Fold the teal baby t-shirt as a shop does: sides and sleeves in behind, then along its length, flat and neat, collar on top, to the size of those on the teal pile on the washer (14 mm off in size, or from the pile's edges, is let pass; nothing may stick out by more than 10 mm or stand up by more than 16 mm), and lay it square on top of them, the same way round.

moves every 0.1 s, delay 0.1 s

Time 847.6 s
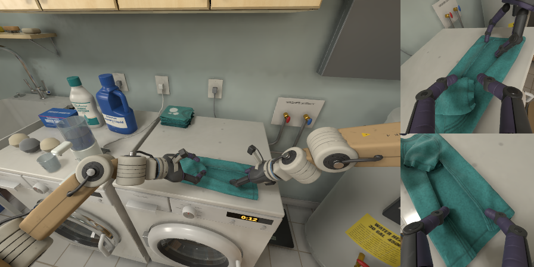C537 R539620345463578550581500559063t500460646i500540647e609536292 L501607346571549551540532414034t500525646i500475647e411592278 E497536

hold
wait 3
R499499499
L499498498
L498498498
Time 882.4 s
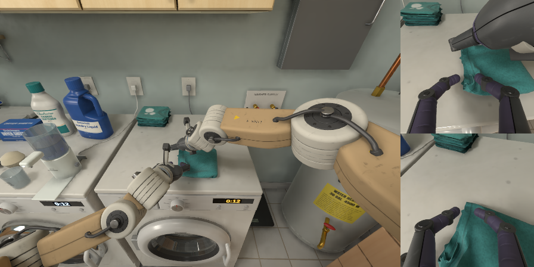C537 R484609374467570564593511536024t500479646i500520647e552540301 L480610351511556582599496490024t500521646i500480647e416596276 E497536

L501498499
hold
hold
R506499499498502504500
R511499499496504507500
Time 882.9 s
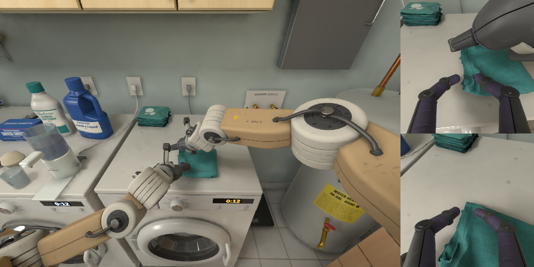C537 R485609374466570563593513535024t500479646i500520647e553541302 L480609351511556582599496490024t500521646i500480647e417596276 E497536

R514499499495505509500
R513499499495504509500 L502499499500500501500
R513500499495504509500 L506500501500503505500
R513500499495505508500 L511500504500506509500
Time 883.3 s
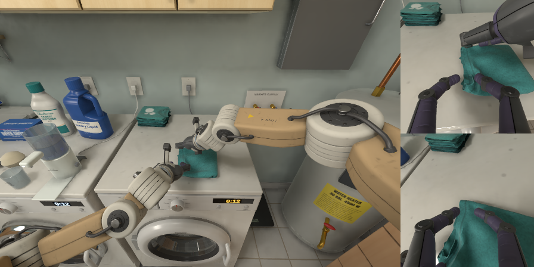C537 R490609374462569561592527528024t500479646i500520647e562542303 L481610352510557582599499489024t500521646i500480647e417596276 E497536

R513500499495505508500 L513502505501508511500
R513501499495505509500 L512503505501508511500
R514503499495505509500 L510504504501508511500
R514505499496505508500 L509504504500507511500
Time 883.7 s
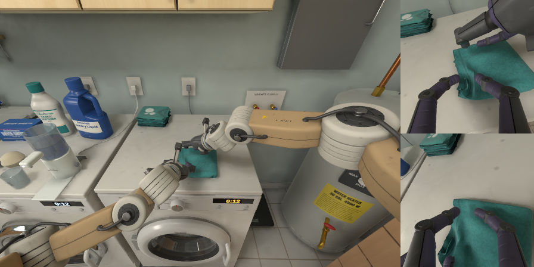C537 R495610374458569559590538520024t500479646i500520647e567543304 L485611354510557581597513479024t500521646i500480647e421596277 E497536

R513513499496504508500 L507507503500506508500
R512522498496504508500 L506509503500504506500
R508517498497503505500 L505510502500503504500
L503509501500503504500
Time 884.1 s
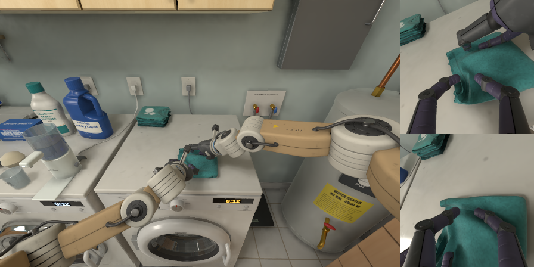C537 R499617374454567558587549512024t500479646i500520647e575549303 L488615356510558581593524472024t500521646i500480647e424595278 E497536

L498506500
R500499499 L495503499
L492502499
Ri500502500 L492501499e492501498
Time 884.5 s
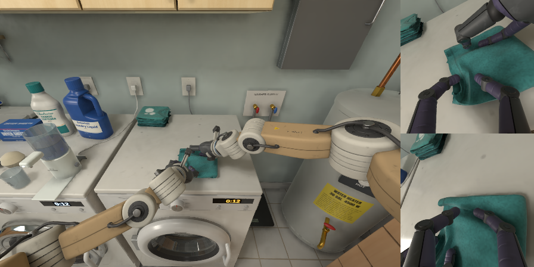C537 R500617374454567558586549511023t500479646i500518646e575550303 L487618356510559580592526470024t500521646i500480647e423596277 E497536

L492499499e492501498
Ri500503501 L491499499e493502496
Ri500504501 L490499498e495504494
L490499498t500499500
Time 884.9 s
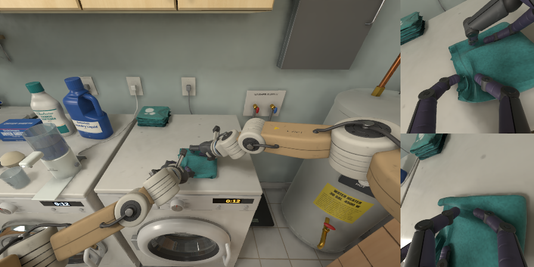C537 R500617374454567558586549511023t500479646i500519646e575550303 L483618356510559580592526470024t500521646i500480647e420597276 E497536

Ri500504501 L490499498
L490499499
Ri500504501 L491499499t500499499
L491499498
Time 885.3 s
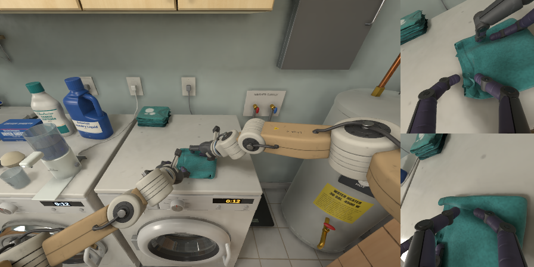C537 R500617374454567558586549511023t500479646i500519646e575550303 L479618356510559580592526470024t500521646i500480647e417598274 E497536

L491498498
Ri500505501 L493497498
L495494498
Ri500505502 L497491498501500500500
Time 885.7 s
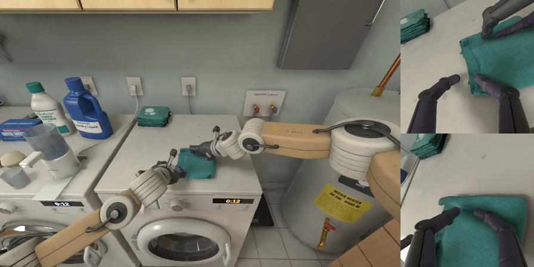C537 R500617374454567558586549511024t500479646i500520646e575550303 L476617356510559580592526470023t500520645i500480647e415599273 E497536

L501490498t500501500
L505489499
L510488499
L512489498
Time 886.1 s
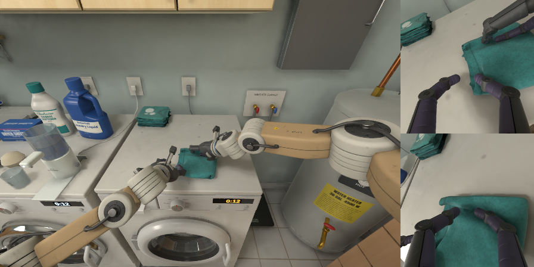C537 R500617374454567558586549511025t500479646i500520647e575550304 L477614356510558581592526470024t500521646i500480647e416599273 E497536

L515491497
L516493496
L516495496
L516498496
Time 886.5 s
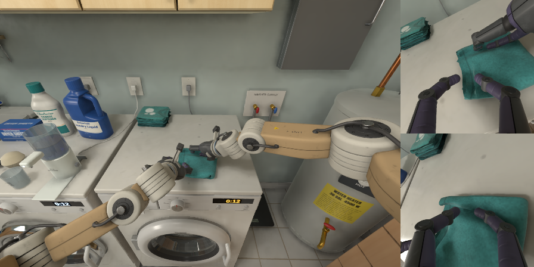C537 R500617374454567558586549511025t500479646i500520647e575550304 L484611355510558581592526470024t500521646i500480647e420596277 E497536

Ri500503500 L517501495
L519501495
L520503495
L520504495
